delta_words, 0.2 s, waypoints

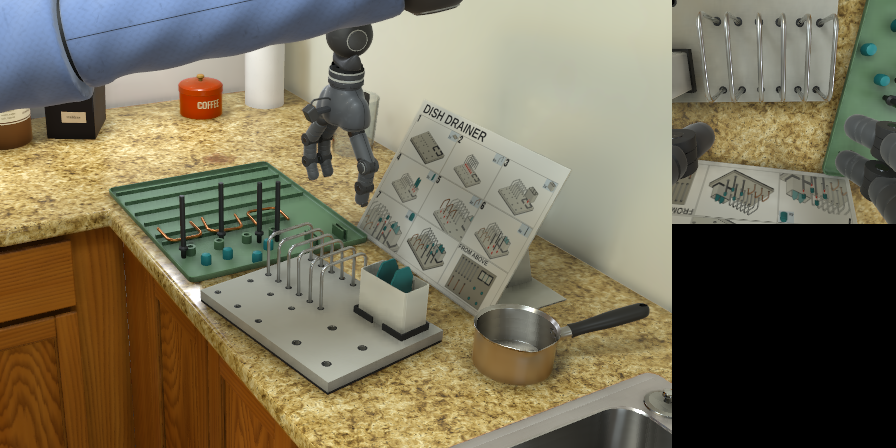R 32 630 1518, -2 100 6, -60 -6 79, 97, tips 0 -65 177, 15 56 178, -15 53 178. Base. Camera 839, 2 43 90, 100 -4 0

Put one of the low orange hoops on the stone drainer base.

R left 28 down 2 away 50 tipaway 0 close 19t500509500i500488496m500488492 B500500501
